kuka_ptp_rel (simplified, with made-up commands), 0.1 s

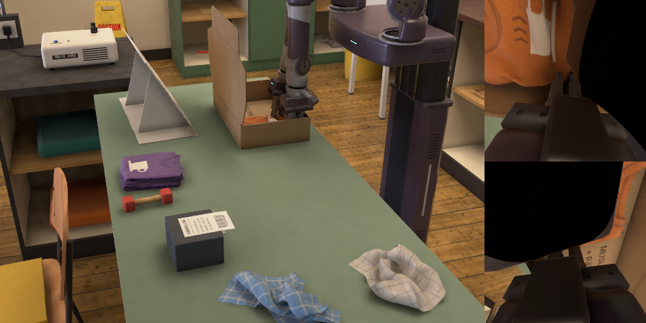R joints -28 27 77 74 -150 12 85, 347 -63 31, 25 1 -97, 97 5 25, 16. L joints -27 43 51 87 -138 1 78, 324 56 23, 0 1 -100, -100 -5 0, 14. Torso joints 843. Base. Camera 947 1666 815, -23 -85 -47, -96 27 -1

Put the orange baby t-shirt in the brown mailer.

R: PTP_REL {A1 0.25, A2 1.13, A3 -2.28, A4 1.26, A5 1.39, A6 -1.41, A7 -1.64}
R: GRIP(21.0)
L: GRIP(13.4)
